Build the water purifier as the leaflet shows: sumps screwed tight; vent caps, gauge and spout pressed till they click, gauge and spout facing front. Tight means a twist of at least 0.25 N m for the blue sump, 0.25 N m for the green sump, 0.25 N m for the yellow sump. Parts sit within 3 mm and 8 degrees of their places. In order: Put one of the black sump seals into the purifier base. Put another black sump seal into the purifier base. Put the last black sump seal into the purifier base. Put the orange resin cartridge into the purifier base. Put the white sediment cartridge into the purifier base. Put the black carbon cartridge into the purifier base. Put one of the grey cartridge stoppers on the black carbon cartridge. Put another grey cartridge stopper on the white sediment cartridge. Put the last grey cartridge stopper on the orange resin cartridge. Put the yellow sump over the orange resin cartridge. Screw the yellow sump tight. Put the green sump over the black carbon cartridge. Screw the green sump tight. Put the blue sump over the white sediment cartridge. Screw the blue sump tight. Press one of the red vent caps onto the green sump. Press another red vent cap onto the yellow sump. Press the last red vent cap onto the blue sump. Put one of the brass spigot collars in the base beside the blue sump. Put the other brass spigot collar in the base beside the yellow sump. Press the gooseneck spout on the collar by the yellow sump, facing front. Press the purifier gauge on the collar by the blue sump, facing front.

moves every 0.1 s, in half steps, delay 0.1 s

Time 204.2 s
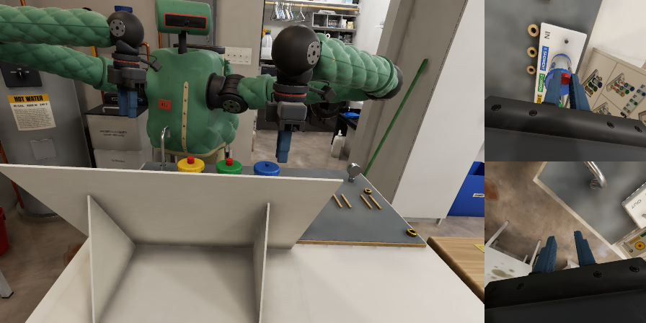C526 R422552430493599490582500443030e301502457 L522556380500600500501500400015e614521466

L473494507
L489496505
hold
hold
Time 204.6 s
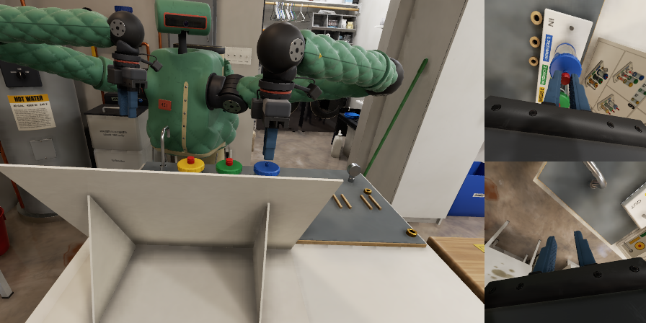C526 R422551430493599490582500443030e302501457 L517555381500600500501500400015e611516463

L499496503
hold
hold
R497498503
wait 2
R499498503
hold
L499498503
L499502503
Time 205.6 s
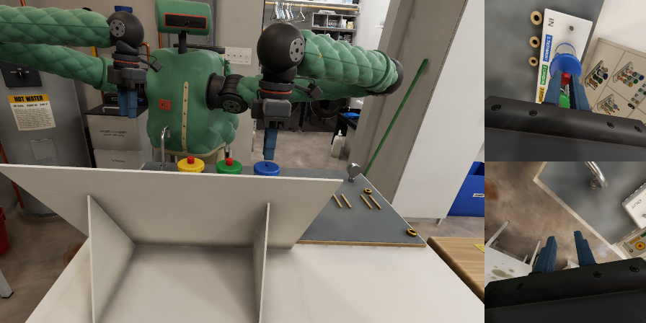C526 R422552430493599490582500443030e301502457 L517555381500600500501500400015e611516463

L499508503502500499500
L499512503
L499512503
L499510503
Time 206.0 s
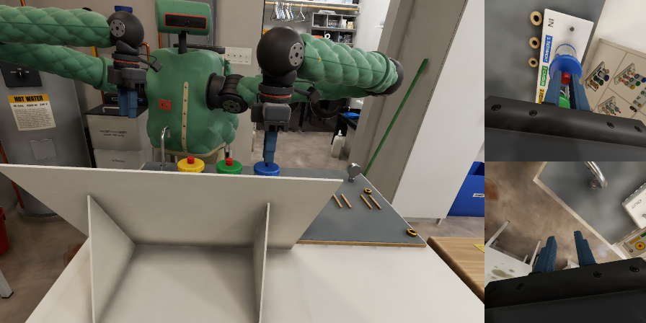C526 R422552430493599490582500443030e301502457 L517558381500600501501501400015e611517463

L499510503
L499510503
L499508503
hold
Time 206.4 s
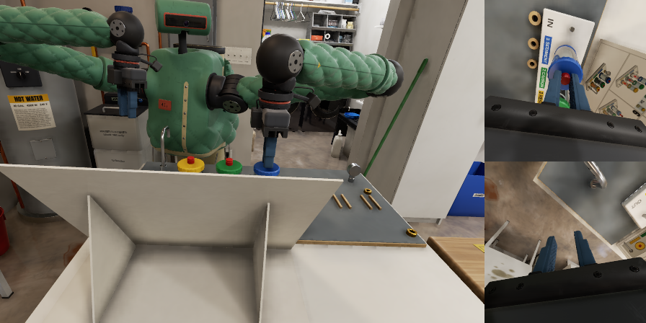C526 R422552430493599490582500443030e301502457 L517560381500600500501500400015e612518463

hold
L499504503
L499500503
hold
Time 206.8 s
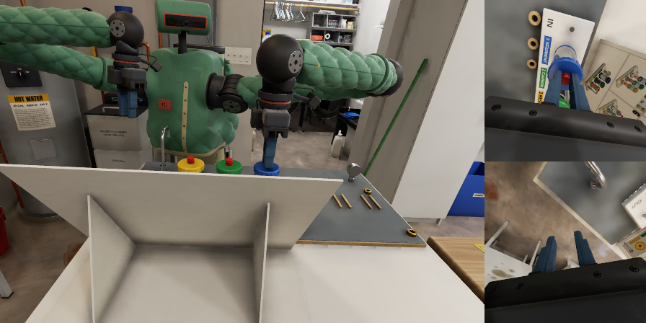C526 R422552430493599490582500443030e301502457 L517560381500600500501500400015e612518463

hold
L499494503
L499488503
hold
hold
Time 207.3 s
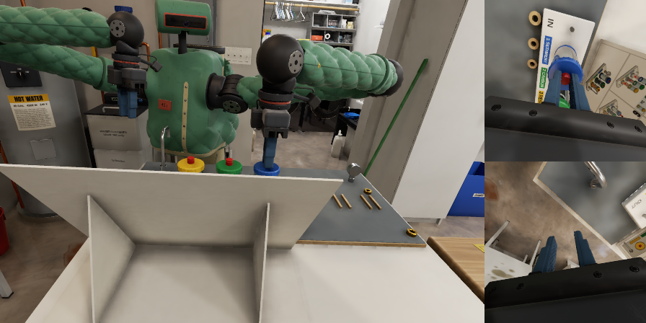C526 R422552430493599490582500443030e301502457 L517560381500600501501501400015e611517463

hold
hold
L499490503
L499492503
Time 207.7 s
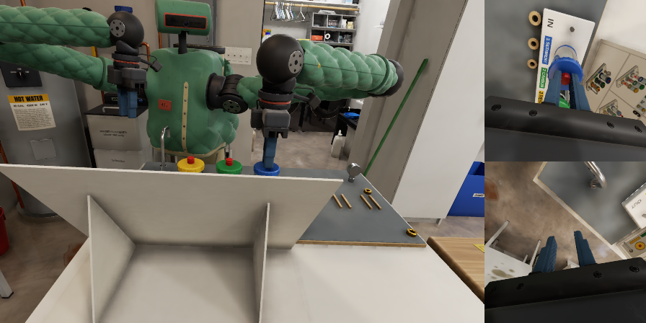C526 R422552430493599490582500443030e301502457 L517560381500600501501501400015e612517463

hold
hold
L499492503500500500510
hold
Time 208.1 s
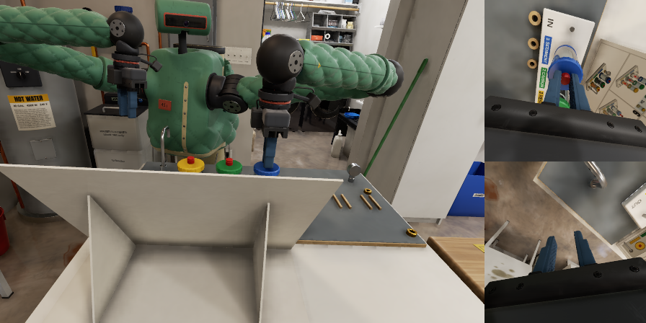C526 R422552430493599490582500443030e301502457 L517560381500600501501501400015e612517463

hold
hold
L501490502
L504472500e498500494
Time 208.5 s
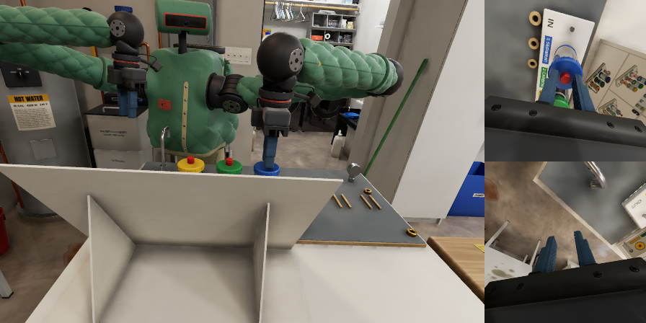C526 R422552430493599490582500443030e301502457 L517559381500600501501501400025e612517463

L526466500499500503500
L565474498499498503500
L594488497498496505508
L604500494499496507500
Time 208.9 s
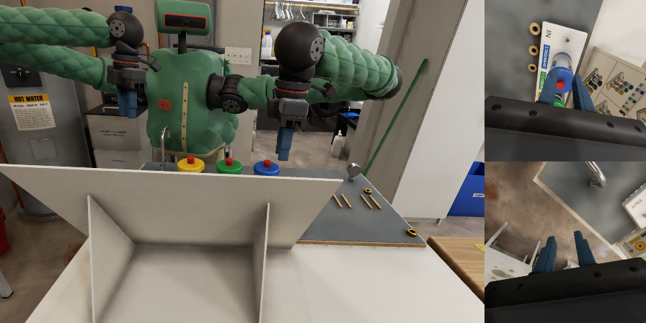C526 R422552430493599490582500443030e301502457 L527554380498600500502500400025e614521467

L606508494499496507500
L601510492499494507500
L601514492499494509500
L600514494498494510500
